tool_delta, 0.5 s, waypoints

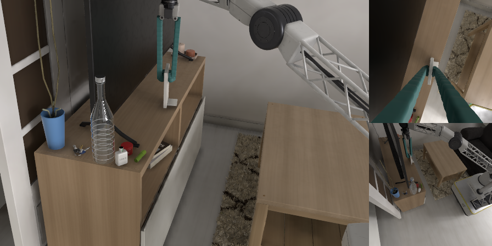R -36 693 1626, 0 100 0, 100 0 -4, 13. Camera 840, 3 49 87, 100 -6 0

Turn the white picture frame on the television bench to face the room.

R502504499500501416488
